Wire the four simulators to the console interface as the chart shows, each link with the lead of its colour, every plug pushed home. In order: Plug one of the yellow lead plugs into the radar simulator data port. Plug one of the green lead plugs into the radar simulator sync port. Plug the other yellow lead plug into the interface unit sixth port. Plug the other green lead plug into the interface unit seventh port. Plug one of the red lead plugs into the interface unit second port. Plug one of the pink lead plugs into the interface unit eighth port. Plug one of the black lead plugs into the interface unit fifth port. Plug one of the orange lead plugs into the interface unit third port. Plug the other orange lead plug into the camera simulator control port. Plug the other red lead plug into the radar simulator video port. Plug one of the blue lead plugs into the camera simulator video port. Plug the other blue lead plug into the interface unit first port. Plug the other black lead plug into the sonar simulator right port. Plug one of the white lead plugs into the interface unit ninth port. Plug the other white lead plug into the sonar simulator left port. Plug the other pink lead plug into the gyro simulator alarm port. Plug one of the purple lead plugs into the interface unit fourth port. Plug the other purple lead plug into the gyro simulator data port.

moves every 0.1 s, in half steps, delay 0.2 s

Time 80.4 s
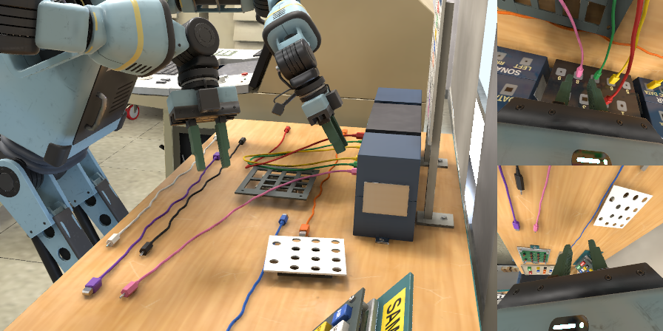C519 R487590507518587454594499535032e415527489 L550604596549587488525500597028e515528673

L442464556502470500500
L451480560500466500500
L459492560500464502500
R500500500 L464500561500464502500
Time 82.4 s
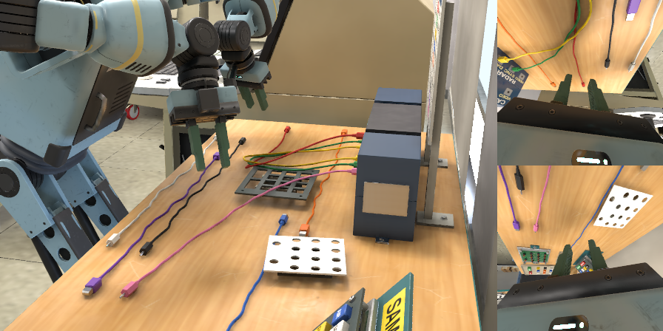C519 R486590507518587454594499535032e415527489 L505601658526587543414501552031e517522699

L467536560502466501500
L474554554500474500500e499534535
L484568545500482500500e500538527
L493564531500490500500
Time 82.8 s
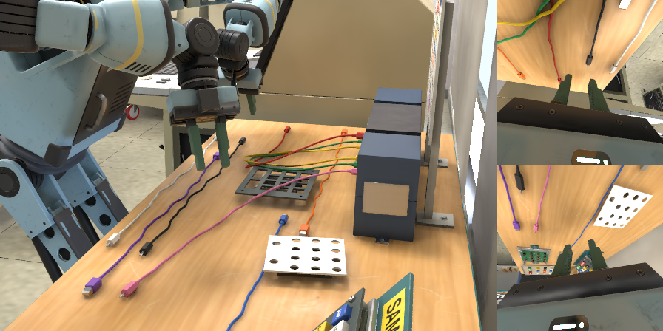C519 R486590507518587454594499535032e415526489 L498612672514586548404500528031e517528707

L500548516
L503522505
L500508502
hold
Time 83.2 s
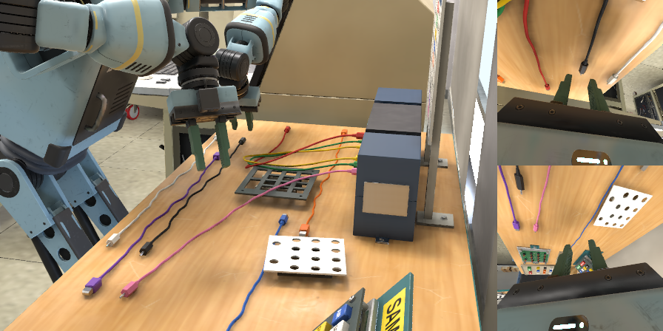C519 R486590507518587454594499535032e415527489 L498620676513586549403500525031e517535709

hold
L499518502
L500536506498500500497
L498540507
L497536505
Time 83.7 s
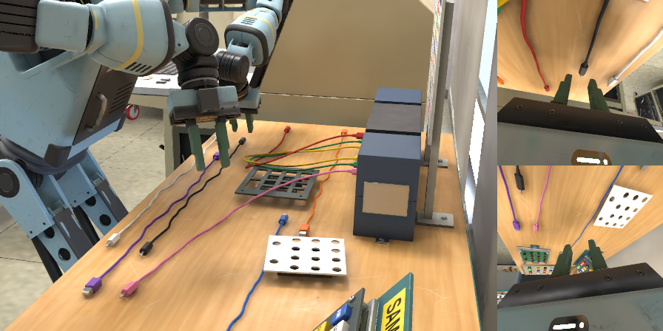C519 R486590507518587454594499535032e415527489 L497623676513586549403500525031e517538709

L499522502
hold
L500500500
L500500500500500500471
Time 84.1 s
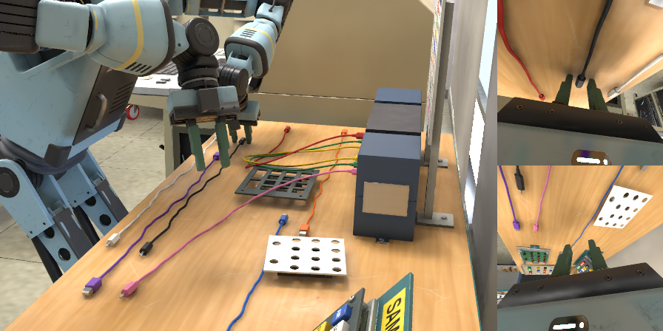C519 R486590507518587454594499535032e415527489 L497629677512587548403500525028e517541709

hold
hold
hold
hold
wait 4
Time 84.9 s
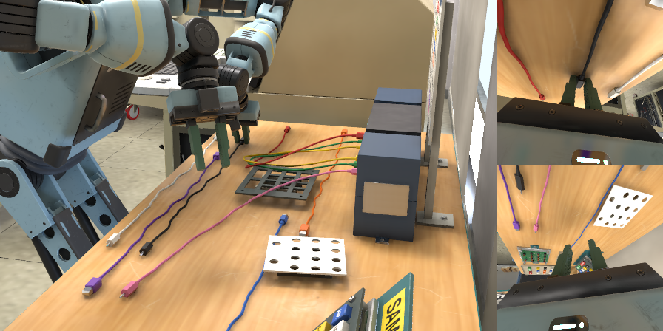C519 R486590507518587454594499535032e415527489 L497629677512587548403500525014e517541709

hold
L500476498
L502450493
L507426486500504500500e498446500
L511412479500510500500
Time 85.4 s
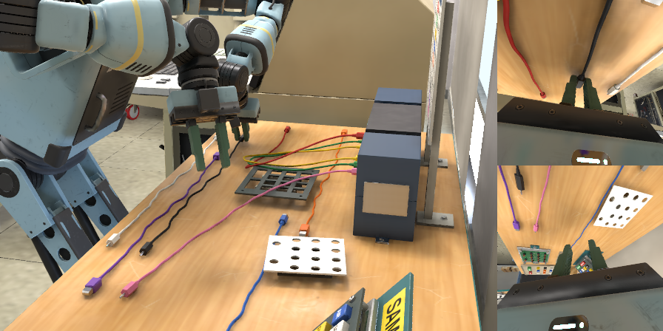C519 R486590507518587454594500535032e415527489 L498624676513587548403500525014e517538710

L520414466500520500500
L529428458502528501500
L534444454502532500500
L536458454500534500500
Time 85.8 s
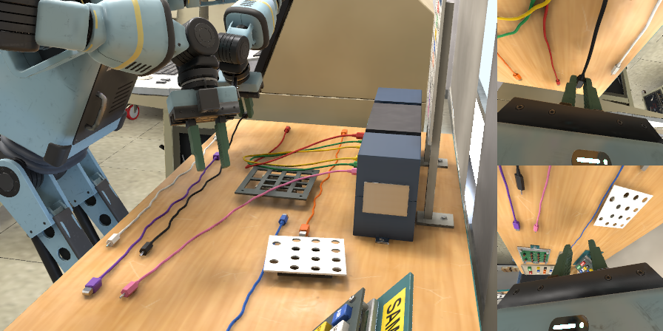C519 R486590507518587453594500535032e415526489 L503604668521587545409500541014e516525708

L536466456500536500500
L534468456500536500500
L534468456500536500500e496470483
L536468456500536500500
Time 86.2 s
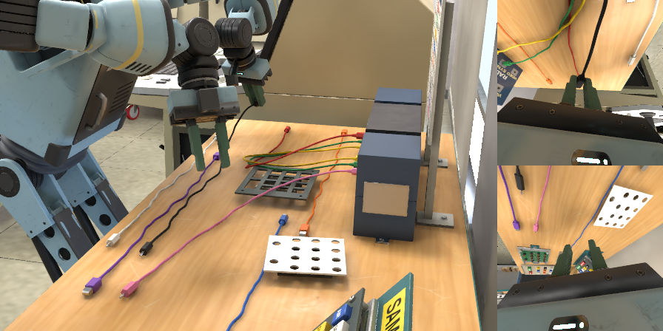C519 R486590507518587453594500535032e415526489 L510597658532587538424500564014e516519703

L536470456500534498500
L537474458500534498500
L540480461500536500500
L542484461498536500500
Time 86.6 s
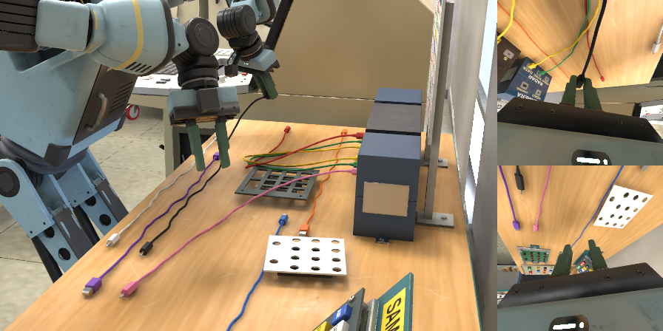C519 R486590507518587454594499535032e415526489 L519591649541586529443500582014e515513701

L546488462498536500500
L547494464500536500500
L549502467500536500500
L552510470500534498500
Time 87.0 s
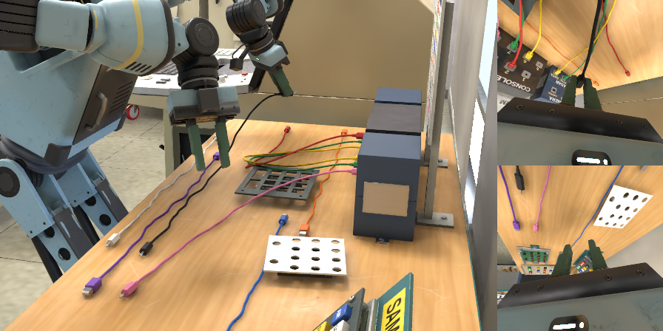C519 R486590507518587454594499535032e415526489 L527589642547587518465500594014e514513701

L557518471500534498500e502508510
L559526473500536500500
L562532476500536500500
L565538478498536500500
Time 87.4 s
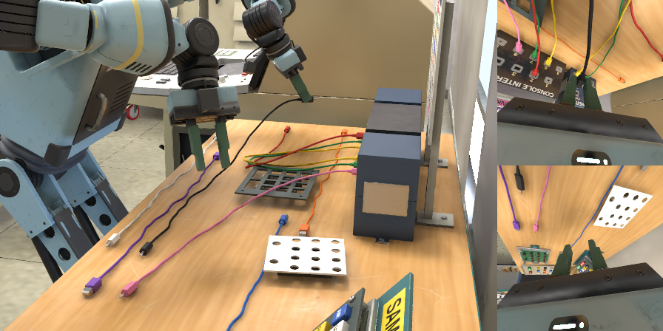C519 R486590507518587454594499535032e415526489 L540592635550587505491500600014e515515702

L565546480498534500500
L563550480500532500500
L553556483500524500500
L542560485498516500500
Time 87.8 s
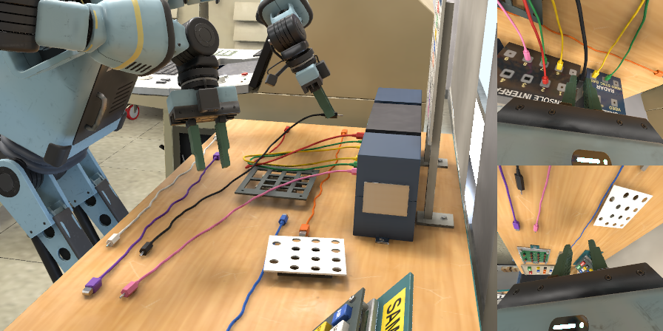C519 R486590507518587454594499535032e415526489 L554602630549587492517500599014e516523703

L531560490498510500500
L523556492
L517552494e504528476
L515544494
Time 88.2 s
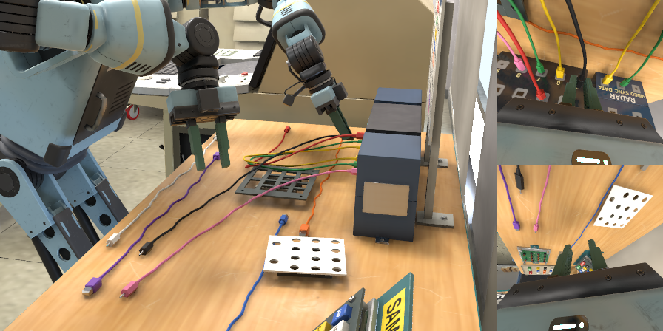C519 R486590507518587454594499535032e415526489 L562614628548587487525500597014e518532700

L508524498
hold
hold
L500502500
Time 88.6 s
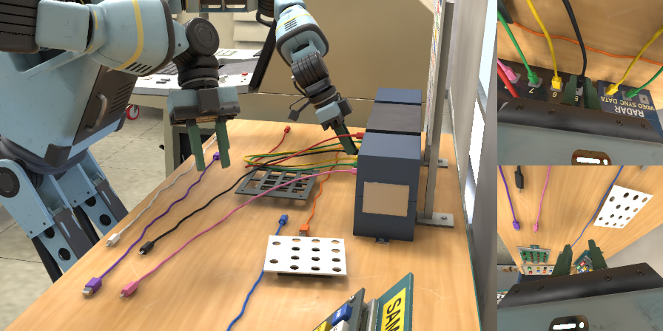C519 R486590507518587454594499535032e415527489 L564620627548587487525500597014e518535697

hold
L500500500
hold
L506500500501498498500
L513502501
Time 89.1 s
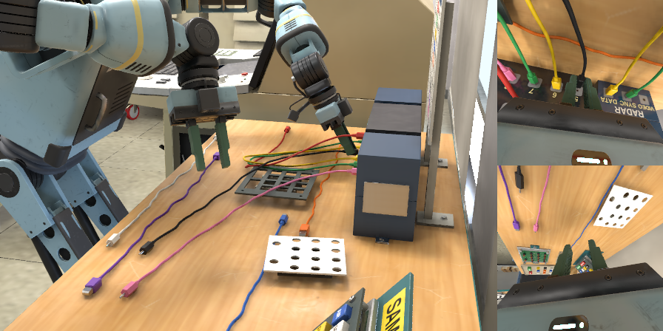C519 R486590507518587454594499535032e415527489 L564620627548587487525500597014e518535697

L514502499
L512500497
L512500497
L512500497
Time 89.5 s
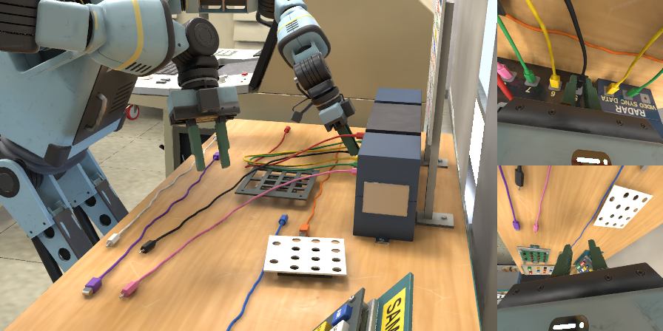C519 R486590507518587454594500535032e415527489 L566621627549586488524500597014e518536696

L512500497
L516500496
L523500494
L525500494
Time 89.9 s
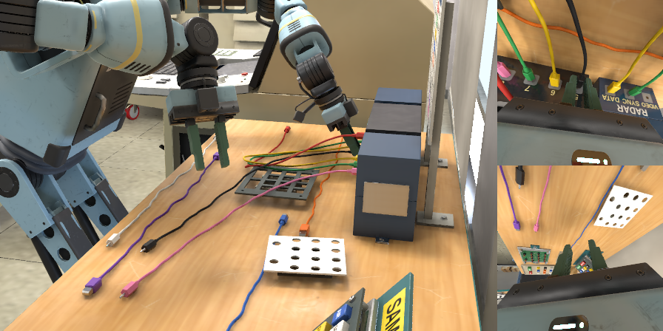C519 R486590507518587454594499535032e415527489 L568621627549587488524500597014e518536695

L525500494500500498500
L529502493
hold
hold
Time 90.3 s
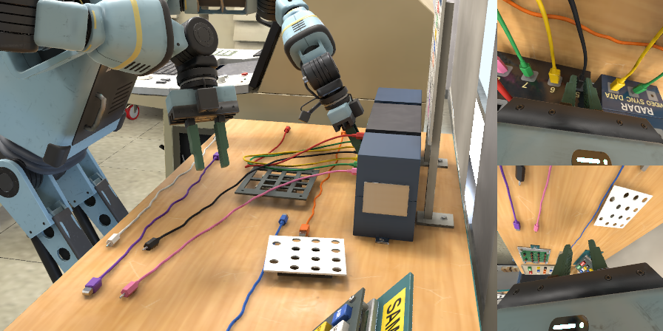C519 R486590507518587453594499535032e415527489 L570621626548587489524499597014e518537693

L510500498
L500502500
L498500500
hold
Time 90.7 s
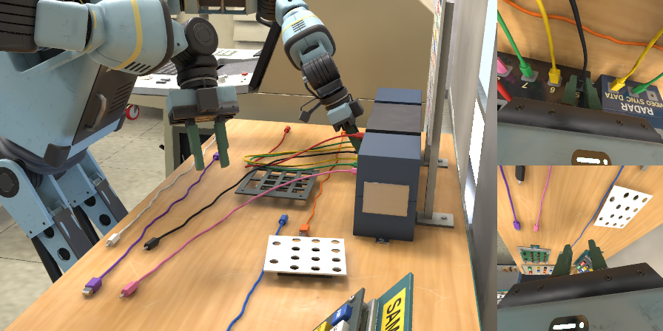C519 R486590507518587454594500535032e415527489 L570621626549586489524499597014e518536694

hold
hold
R520504516500508500500 L498500500500500500511
R541508533500516500500 L496498501500500500512
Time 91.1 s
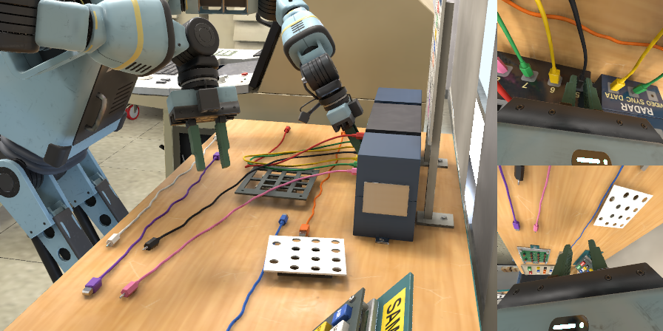C519 R486590507518587454594499535032e415527489 L570621626549586488524500597014e518536694

R561510547498524500500 L484480504
R572514556500530500500 L471458509
R578520563500532500500 L457436511
R578524563500532500500 L447422517500500500505
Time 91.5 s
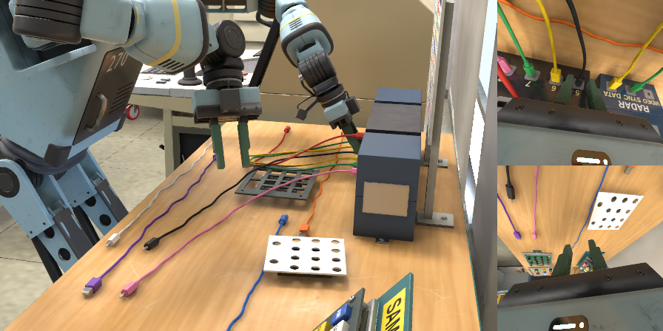C519 R499592516509587451598500518032e437523496 L567616627549586488524500597026e518533697

R578528563500532500500 L445416526500494502500
R577534561500530500500 L451422535500486502500e486444534
R572544556500528500500 L472446544500474502500e487456524
R566556549500526500500 L492472551500466500500
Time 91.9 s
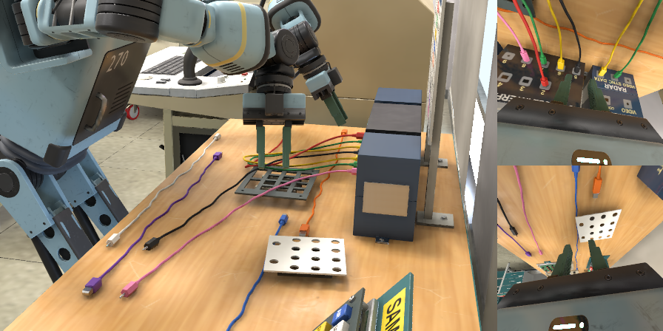C519 R516599530496586450600501493032e461527512 L555599632550586490519500598031e516521706

R551574531500520498500 L505490552500462500500
R532582511501514498500 L510494549500462500500
R513574495 L512498549502464501500
R501552487 L512498549502464501500
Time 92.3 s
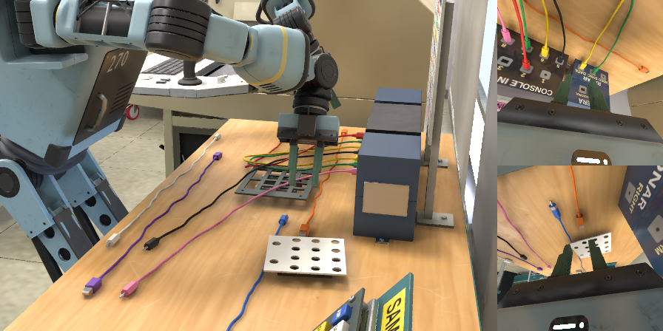C519 R527614538487586451597501476032e473538526 L555595643551586504492500600031e514518710

R498528490 L513500550500462500500
L513502550500462498500
L513504550500462500500
L513504550500464500500
